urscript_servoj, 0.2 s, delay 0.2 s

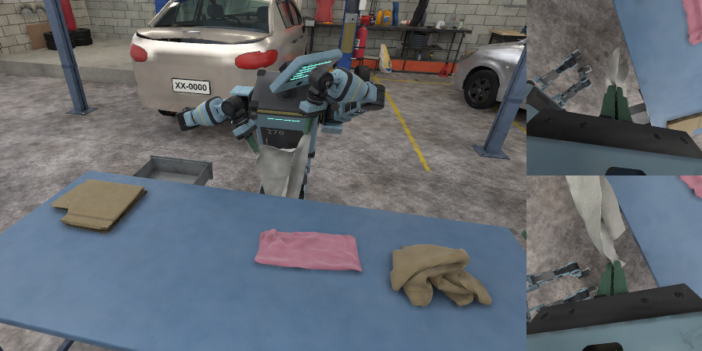R joints 122 39 -64 110 -80 81 -4, 496 -73 982, 12 53 -84, 97 -22 0, 2. L joints 159 29 -94 79 124 -101 109, 524 137 1099, -2 -15 -99, 80 -59 8, 2. Torso joints 290. Base. Camera 1710 193 1588, -84 -16 -51, -20 98 2
servoj([2.1334, 0.6807, -1.1096, 1.9247, -1.3936, 1.4155, -0.0727]) # right
rq_move(251) # right
servoj([2.7767, 0.4987, -1.6400, 1.3774, 2.1694, -1.7695, 1.8939]) # left
rq_move(251) # left
set_torso([0.290])
set_base([0.000, 0.000, 0.0000])

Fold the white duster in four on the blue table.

servoj([2.2371, 0.6399, -1.1138, 1.7700, -1.3065, 1.6162, -0.2168]) # right
rq_move(255) # right
servoj([2.7895, 0.5207, -1.6945, 1.4067, 2.1922, -1.7015, 2.1113]) # left
rq_move(255) # left
